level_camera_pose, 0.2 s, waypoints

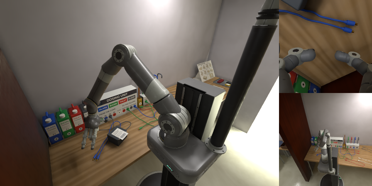R -342 716 659, -9 99 -10, 0 -10 -99, 38, tips 0 -32 158, 30 125 157, 0 29 160, -30 124 157. Base. Camera 841, -1 48 88, 100 1 0
R414679415491599490500490401038t500500500i500500500m500500500r500500500 B500500500

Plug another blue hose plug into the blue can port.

R415681408495599488529490405038i500500501
